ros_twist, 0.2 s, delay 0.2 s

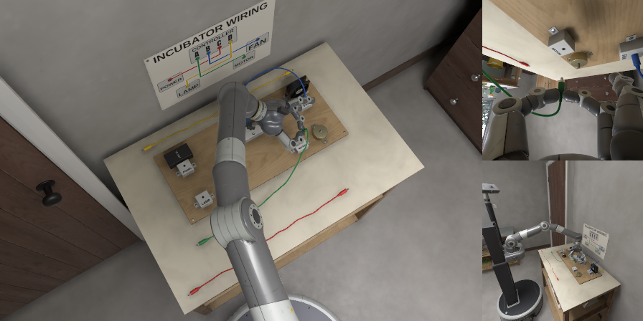R 585 -457 131, -52 -58 -62, 75 -67 0, 4, tips 0 -17 158, 30 93 177, 0 10 161, -30 99 174. Base. Camera 225 46 1453, 28 -20 -94, -60 -80 0

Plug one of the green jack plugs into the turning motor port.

twist: {linear: {x: 0.001, y: 0.000, z: -0.046}, angular: {x: -0.05, y: 0.05, z: 0.11}}
gripper: {position: 0.000}
thumb: {thumb_x: 0.000, thumb_y: 0.005, thumb_z: -0.005}
index: {index_x: 0.000, index_y: 0.005, index_z: -0.002}
middle: {middle_x: 0.000, middle_y: -0.007, middle_z: -0.005}
ring: {ring_x: 0.000, ring_y: 0.000, ring_z: 0.000}
cmd_vel: {linear: {x: 0.000, y: 0.000}, angular: {z: 0.00}}
